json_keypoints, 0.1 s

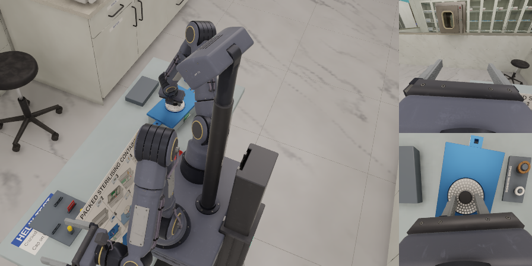R 342 -483 90, 4 -39 -92, -99 -10 0, 42. L 249 414 418, 99 15 -7, 14 -98 -10, 110. Base. Camera -220 701 1421, 22 -61 -76, -91 -40 6
{"right": {"points": [337.1, -435.8, 200.1, 372.8, -479.7, 89.9, 311.4, -486.1, 89.8]}, "left": {"points": [131.0, 396.0, 426.9, 258.7, 350.3, 412.1, 239.9, 478.3, 424.7]}, "base": [0.0, 0.0, 0.000]}

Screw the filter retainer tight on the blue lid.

{"right": {"points": [338.8, -459.2, 206.7, 372.4, -483.2, 89.8, 310.9, -489.6, 89.8]}, "left": {"points": [130.9, 395.9, 426.9, 258.6, 350.2, 412.2, 239.8, 478.2, 424.8]}, "base": [-0.1, -0.1, 0.000]}
